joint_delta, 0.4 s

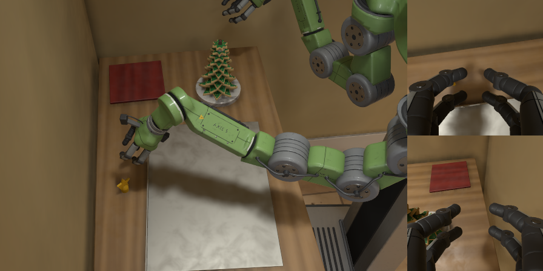R joints 61 -23 90 69 88 -127 98, 441 -498 1073, 77 -1 -64, -2 -100 0, 38, tips 18 -27 146, 18 27 146, -18 27 147, -18 -27 146. L joints -16 29 53 34 28 -100 131, 740 19 984, 54 -11 -83, -11 -99 6, 22, tips 18 19 147, 18 -19 146, -18 -19 146, -18 18 146. Torso joints 638. Base. Camera 561 802 2013, -2 -63 -78, -100 2 1

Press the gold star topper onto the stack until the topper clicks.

R501500500500501500500499t500500500i500500500m500500500r500500500 L510629384405382543630499t500500500i500500500m500500500r500500500 B500500500
